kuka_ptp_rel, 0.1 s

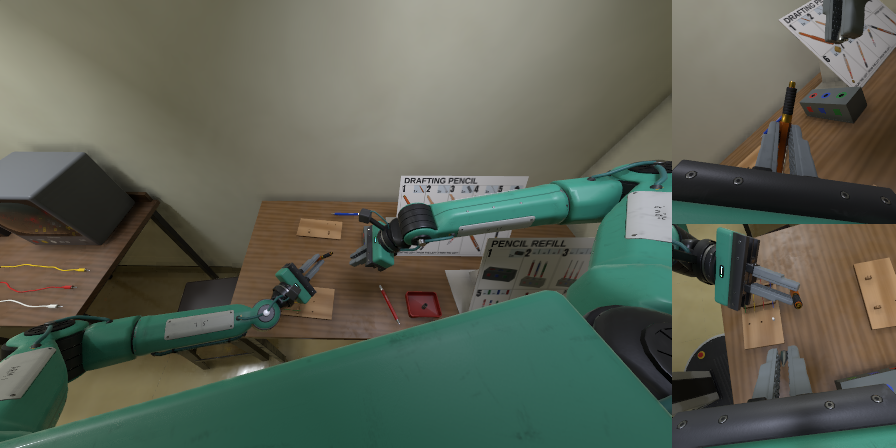R joints 79 63 -107 134 -118 39 -172, 414 -144 200, 19 55 -81, 94 -33 -1, 10. L joints 46 35 -102 112 -62 -39 -110, 468 -46 142, 64 -77 -9, -62 -44 -65, 12. Torso joints 741. Camera 128 -19 745, 60 -15 -78, -24 -97 0

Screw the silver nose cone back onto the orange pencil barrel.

R: PTP_REL {A1 1.77, A2 -1.73, A3 -3.42, A4 -1.88, A5 -2.88, A6 -5.88, A7 1.48}
R: GRIP(0.5)
L: PTP_REL {A1 -0.35, A2 -0.14, A3 0.01, A4 -0.59, A5 -0.76, A6 0.11, A7 0.61}
L: GRIP(0.0)
SET_torso({t1 4.0})
